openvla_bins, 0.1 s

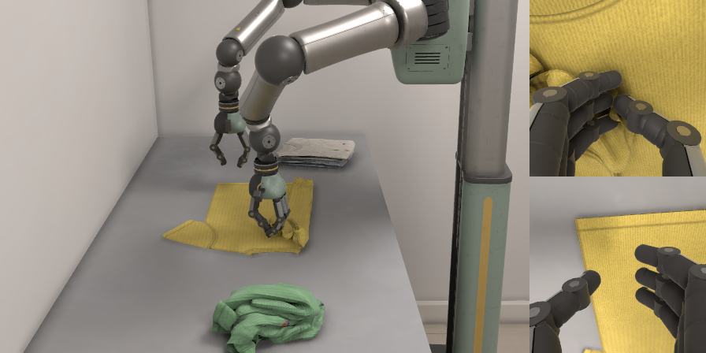R -95 -49 2155, 3 94 34, 100 -1 -6, 32, tips 0 -25 145, 23 24 146, 0 24 146, -23 24 146. L 12 128 1855, 5 94 33, -94 -6 33, 0, tips 0 5 142, 23 -6 145, 0 -12 147, -23 -5 145. Base. Camera 763, -3 -94 -33

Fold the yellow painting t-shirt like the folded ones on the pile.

128 128 128 128 128 128 64 128 128 128 128 128 128 128 128 128 128 128 128 129 126 127 128 128 128 0 128 128 128 128 128 128 128 128 128 128 128 128 128 128 128
